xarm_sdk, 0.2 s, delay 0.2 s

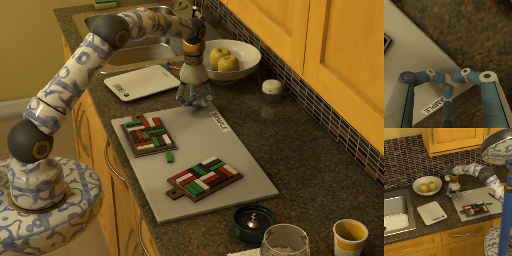R 579 257 28, 0 -1 -100, 96 26 0, 15, tips 0 -15 132, 14 7 133, -14 7 133. Base. Camera 12 -1372 1056, 27 79 -54, 94 -33 -1
arm.set_servo_cartesian([579.1, 257.0, 27.9, -179.9, 0.3, 105.3])
arm.set_gripper_position(89)
arm.move_thumb(0.0, -14.8, 131.7)
arm.move_index(13.9, 7.3, 132.6)
arm.move_middle(-14.1, 7.3, 132.5)
base.move(0.0, 0.0, 0.0)

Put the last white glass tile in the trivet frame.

arm.set_servo_cartesian([540.5, 231.5, 47.7, -179.9, 0.2, 120.8])
arm.set_gripper_position(74)
arm.move_thumb(0.0, -15.4, 132.0)
arm.move_index(12.3, 7.4, 132.0)
arm.move_middle(-12.0, 6.9, 131.3)
base.move(0.1, -0.1, 0.0)
